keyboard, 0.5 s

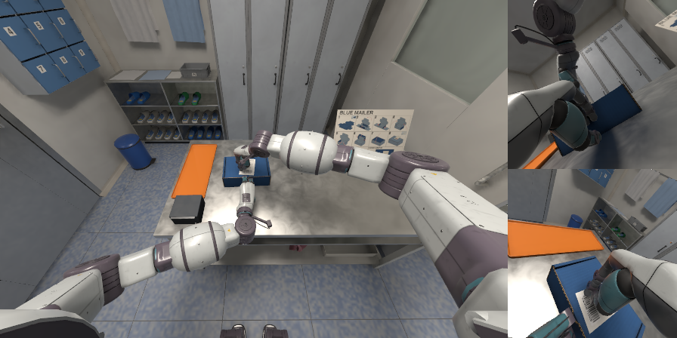R -54 637 586, -1 100 1, -61 -1 79, 0, tips 19 59 146, 33 61 154, 5 63 154. L -28 694 504, -5 67 74, 4 74 -67, 22, tips 21 -36 154, 30 -79 154, 6 -79 154. Base. Head 0 48. Camera 1533, 0 74 67, 100 0 0

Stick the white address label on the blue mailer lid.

R> a2 s19 thumb 0 2 -1 index 1 -1 0 middle -1 -1 0
